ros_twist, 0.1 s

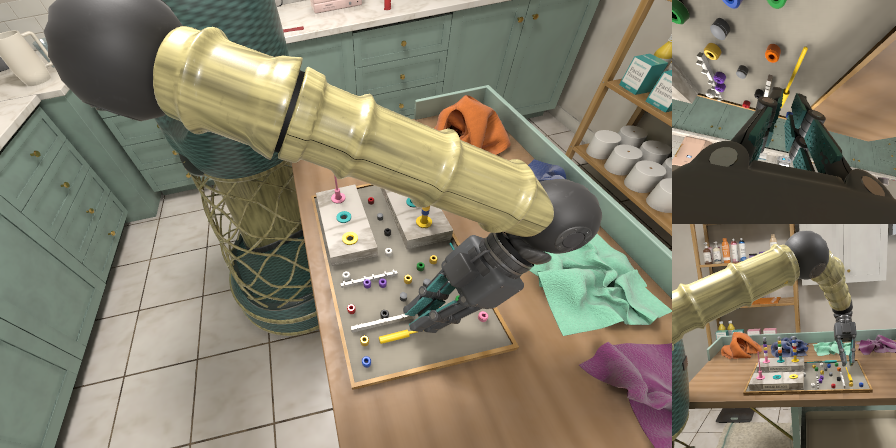R 756 113 885, -14 -60 -79, 97 -23 0, 15. Camera 932 -66 1383, -63 21 -75, 43 90 -11

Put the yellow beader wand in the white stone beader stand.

twist: {linear: {x: 0.000, y: -0.004, z: -0.059}, angular: {x: 0.00, y: 0.00, z: 0.00}}
gripper: {position: 0.015}
